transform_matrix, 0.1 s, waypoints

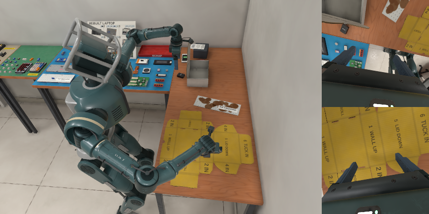R 549 -61 85, 4 47 -88, 100 1 5, 110. L 354 450 266, 0 0 -100, 0 -100 0, 110. Base. Camera 506 -780 1099, -16 70 -70, 99 15 -8
right matrix: -0.029 0.999 0.044 0.549 0.885 0.005 0.466 -0.061 0.465 0.053 -0.884 0.085; gripper: 0.110
left matrix: 1.000 0.001 0.000 0.354 0.001 -1.000 0.001 0.450 0.000 -0.001 -1.000 0.266; gripper: 0.110
base: 0.000 0.000 0.000

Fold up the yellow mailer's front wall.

right matrix: -0.005 1.000 0.016 0.545 0.886 -0.003 0.464 -0.064 0.464 0.017 -0.886 0.084
left matrix: 1.000 0.001 -0.001 0.354 0.001 -1.000 0.001 0.450 -0.001 -0.001 -1.000 0.266
